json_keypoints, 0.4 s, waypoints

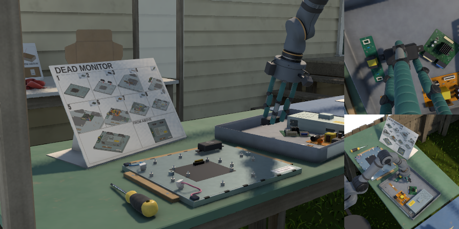R 651 -92 78, 26 3 -96, 59 -80 13, 47. Base. Camera -257 973 362, 80 -57 -20, -58 -81 0
{"arm": {"points": [619.2, -95.8, 193.4, 630.9, -65.4, 73.2, 670.2, -118.9, 82.1]}, "base": [0.0, 0.0, 0.000]}

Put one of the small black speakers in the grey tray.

{"arm": {"points": [618.9, -98.5, 166.3, 633.0, -71.7, 46.7, 667.0, -117.7, 54.3]}, "base": [0.0, -0.1, 0.000]}
